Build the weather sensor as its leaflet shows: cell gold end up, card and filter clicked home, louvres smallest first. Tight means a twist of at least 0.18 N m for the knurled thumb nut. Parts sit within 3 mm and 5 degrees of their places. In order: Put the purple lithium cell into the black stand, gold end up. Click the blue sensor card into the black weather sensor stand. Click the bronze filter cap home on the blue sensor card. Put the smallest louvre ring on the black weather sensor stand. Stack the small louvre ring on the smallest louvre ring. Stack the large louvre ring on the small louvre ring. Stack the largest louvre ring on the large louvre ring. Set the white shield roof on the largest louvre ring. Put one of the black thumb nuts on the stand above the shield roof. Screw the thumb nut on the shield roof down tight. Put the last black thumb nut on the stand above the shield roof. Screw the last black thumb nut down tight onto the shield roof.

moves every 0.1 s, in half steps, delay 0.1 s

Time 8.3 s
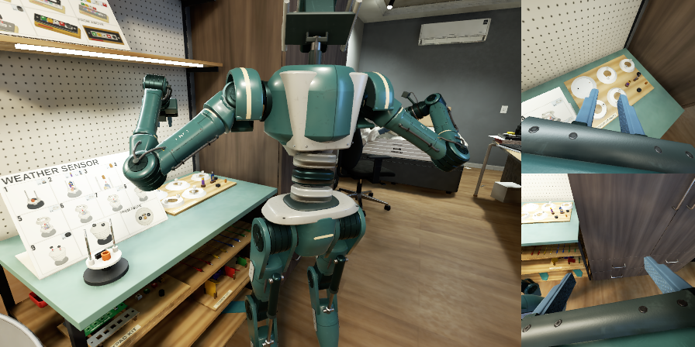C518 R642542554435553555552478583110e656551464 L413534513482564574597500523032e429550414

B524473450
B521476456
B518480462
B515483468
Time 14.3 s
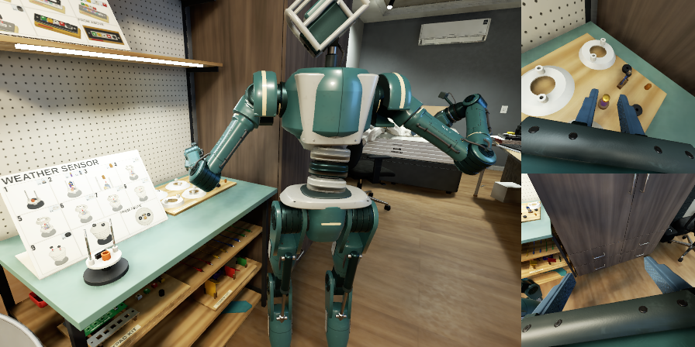C518 R675542548449553568569478569110e670551456 L429603572498564577600500502032e457569460

L500534512
L500534512500498502500
L500530512
L501522508
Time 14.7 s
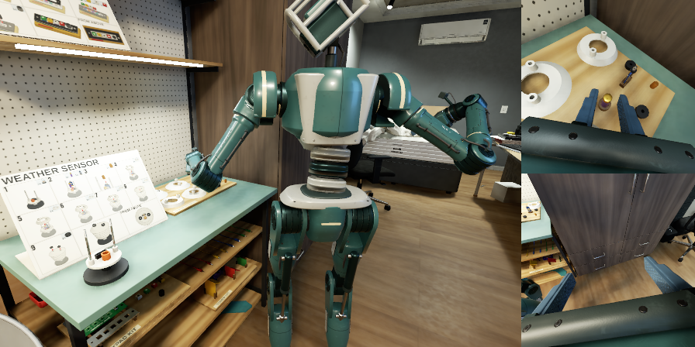C518 R675542548449553568569478569110e670551456 L429610575498564576600500503032e458571463

L501512504
L498506502
hold
L500500500
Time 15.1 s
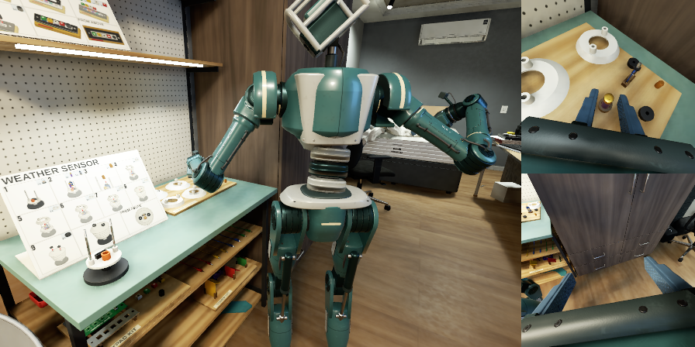C518 R675542548449553568569478569110e670551456 L429614576497564576600501503032e458572464

hold
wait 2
L500500500500500500468
hold
hold
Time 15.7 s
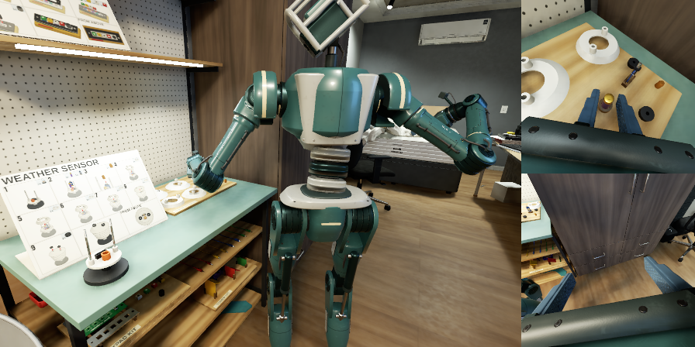C518 R675542548449553568569478569110e670551456 L429614576497564576600501503023e458572465

hold
hold
hold
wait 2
L500486500
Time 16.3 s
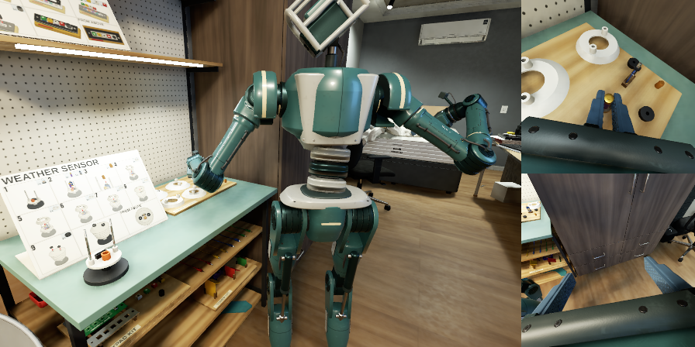C518 R675542548449553568569478569110e670551456 L429613576497564576600501503013e458572465

L500470498
L495454489498500500500
L490442473496498499500
L484432452494496499500
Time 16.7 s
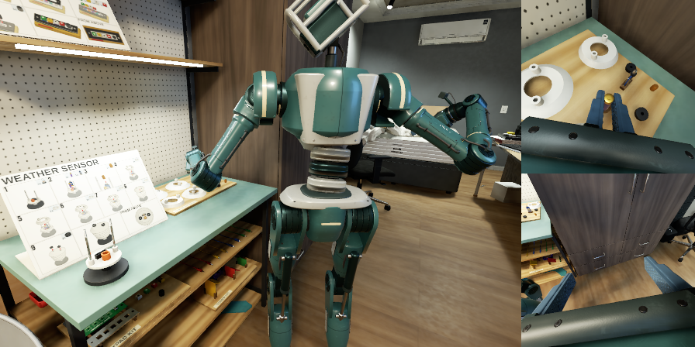C518 R675542548449553568569478569110e670551456 L429606574497565576600501504013e457571463

L477428432494494499500
L474432421494492499500
L473436417494492499500
L473440413494490499500
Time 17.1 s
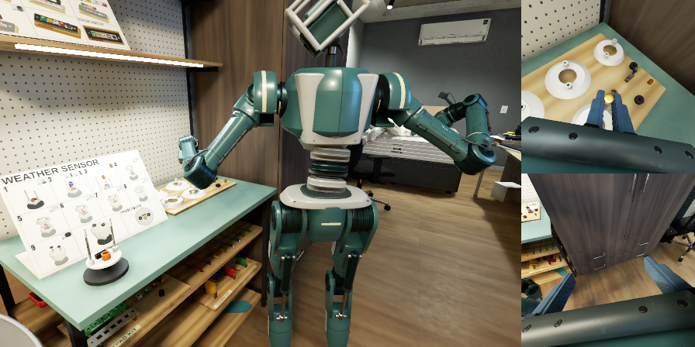C518 R675542548449553568569478569110e670551456 L423591559493569572600500509013e455564452

L472444409496490499500
L472448407496488499500
L472452405496488499500
L471456403500486500500
